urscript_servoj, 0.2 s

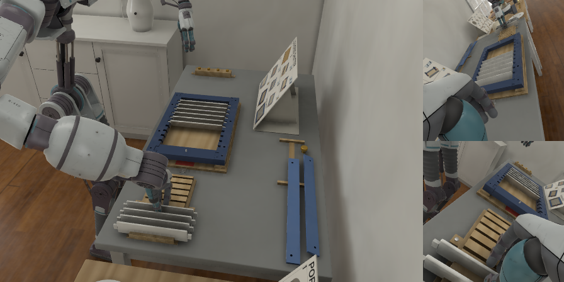R joints 67 81 -88 96 120 -55 -94, 457 -499 853, 0 -6 -100, 0 100 -6, 12, tips 21 42 153, 30 74 154, 6 75 155. L joints 45 107 -69 128 122 -32 -67, 342 432 992, 1 0 -100, -46 89 0, 50, tips 22 -23 153, 29 -93 155, 6 -93 154. Torso joints 555. Base. Camera 757 -1329 1736, -13 80 -59, 99 16 0
servoj([1.1668, 1.4206, -1.5416, 1.6809, 2.0974, -0.9684, -1.6449]) # right
rq_move(229) # right
set_thumb([0.021, 0.042, 0.153]) # right
set_index([0.030, 0.074, 0.154]) # right
set_middle([0.006, 0.075, 0.155]) # right
servoj([0.7937, 1.8645, -1.1968, 2.2377, 2.1330, -0.5519, -1.1616]) # left
rq_move(149) # left
set_thumb([0.022, -0.023, 0.153]) # left
set_index([0.029, -0.093, 0.155]) # left
set_middle([0.006, -0.093, 0.154]) # left
set_torso([0.555])
set_base([0.000, 0.000, 0.0000])

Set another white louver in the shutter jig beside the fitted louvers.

rq_move(245) # right
set_thumb([0.022, 0.046, 0.153]) # right
set_index([0.030, 0.070, 0.154]) # right
set_middle([0.006, 0.069, 0.154]) # right
rq_move(148) # left
